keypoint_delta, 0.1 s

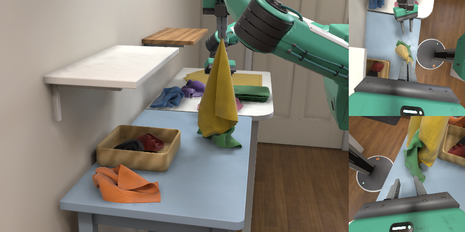R 183 380 1500, 7 76 -64, -95 -14 -27, 39. L 152 155 1328, 8 95 31, 97 0 -25, 2. Base. Camera 1328, 0 31 95, 100 -1 0

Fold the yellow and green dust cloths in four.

R490502488503517531506519522 L500503491504500497495500500 B500500500
